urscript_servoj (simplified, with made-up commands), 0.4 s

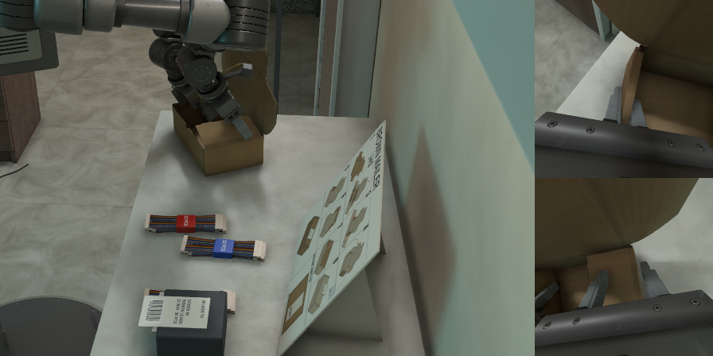R joints 81 17 -116 106 -59 -46 -6, 533 -113 106, 52 5 -85, 1 -100 -5, 53. L joints 74 11 -119 92 -51 -45 -14, 533 97 30, 48 -1 -88, -1 -100 0, 9. Torso joints 825. Base. Camera -102 -1604 1010, 36 76 -54, 91 -41 3
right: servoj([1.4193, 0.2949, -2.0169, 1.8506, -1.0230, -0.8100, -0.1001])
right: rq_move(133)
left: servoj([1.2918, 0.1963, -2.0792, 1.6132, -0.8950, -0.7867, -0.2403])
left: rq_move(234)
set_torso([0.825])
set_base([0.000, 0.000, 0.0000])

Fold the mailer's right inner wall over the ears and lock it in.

right: servoj([1.3974, 0.4013, -2.0314, 1.8829, -0.8576, -0.8167, -0.2725])
right: rq_move(75)
left: servoj([1.2806, 0.1917, -2.0966, 1.6100, -0.8613, -0.8343, -0.2513])
left: rq_move(255)
set_base([0.000, 0.000, 0.0003])
